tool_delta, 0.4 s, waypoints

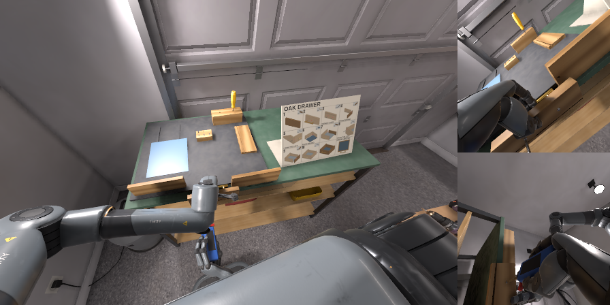R -78 643 131, -19 -10 98, -79 -57 -21, 36, tips 17 20 123, 26 71 125, 6 75 124, -14 68 122. L -63 605 300, 1 100 -1, 13 -1 -99, 11, tips 17 -33 123, 25 -62 124, 6 -61 125, -14 -60 121. Base. Camera 635, 0 75 66, 100 0 0

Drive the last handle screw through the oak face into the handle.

R500500504500500500485t506544482i498472490m499482493r498499500 L500500500500500500489t508458476i498524489m500512495r499505498 B500500500
